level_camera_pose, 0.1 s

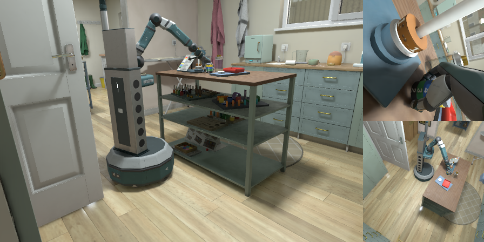R 225 214 2023, 28 91 -30, 75 -1 66, 48, tips 15 13 125, 21 75 125, 4 76 126. Base. Camera 1050, -1 30 95, 100 4 0
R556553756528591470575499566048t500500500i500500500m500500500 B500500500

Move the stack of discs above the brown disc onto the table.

R556554756527591469575500566054t500496500i500505500m500505500
